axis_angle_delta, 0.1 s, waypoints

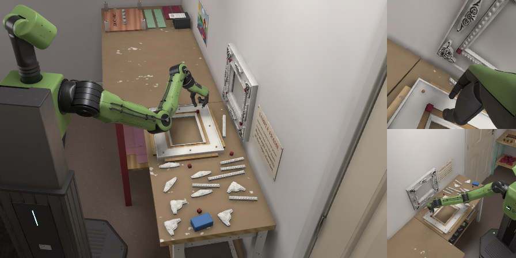R 525 -573 84, -1 -1 -100, 15 -99 0, 13, tips 15 28 124, 15 67 126, 7 44 74, -10 41 66. Base. Camera -963 -610 1171, 77 3 -64, 7 -100 3

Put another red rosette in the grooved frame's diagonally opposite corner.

position: -3.9 -1.1 0.5; rotation: -0.08 0.14 -0.99 10.8; gripper: 1.3; thumb: 0.0 0.0 0.0; index: 0.0 0.0 0.0; middle: 0.0 0.0 0.0; ring: 0.0 0.0 0.0
base: 0.0 0.0 0.0
